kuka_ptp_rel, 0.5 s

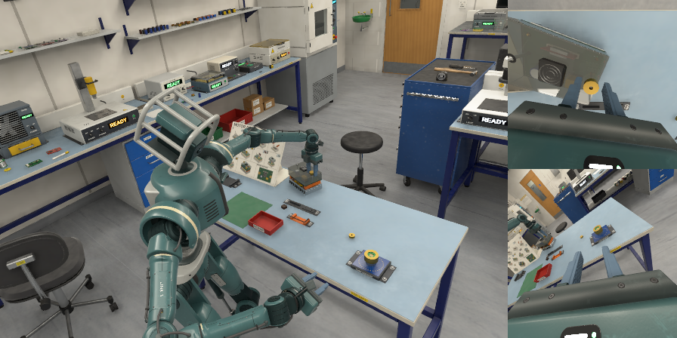R joints 32 67 -43 107 127 -32 136, 495 -197 1013, 48 82 -31, 76 -56 -32, 36. L joints 64 74 -73 55 89 -80 -153, 412 642 900, -1 0 -100, 73 -69 -1, 38. Torso joints 428. Base. Camera 562 -984 1883, -24 84 -50, 97 21 -12

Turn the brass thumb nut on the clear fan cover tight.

L: PTP_REL {A1 0.91, A2 0.17, A3 -1.32, A4 0.18, A5 0.40, A6 0.23, A7 54.50}
